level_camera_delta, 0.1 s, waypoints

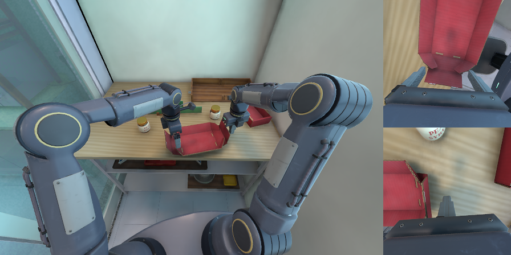R 201 560 479, 1 100 1, 95 -1 31, 0. L -78 521 418, 0 100 0, 33 0 -95, 107. Base. Camera 607, 0 74 67, 100 0 0

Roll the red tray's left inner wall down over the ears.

R497466500500474501510 L481487494500469500460 B500500500
